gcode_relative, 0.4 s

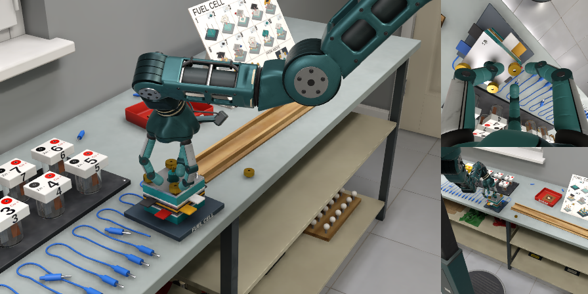R 520 155 116, -1 3 -100, -28 96 4, 41, tips 0 -29 152, 25 14 152, -25 14 152. Base. Camera -174 933 744, 53 -70 -48, -80 -60 0

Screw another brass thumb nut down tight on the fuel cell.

G91 G1 X-0.2 Y-0.5 Z0.6 A0.0 B0.3 C48.0 S40.6
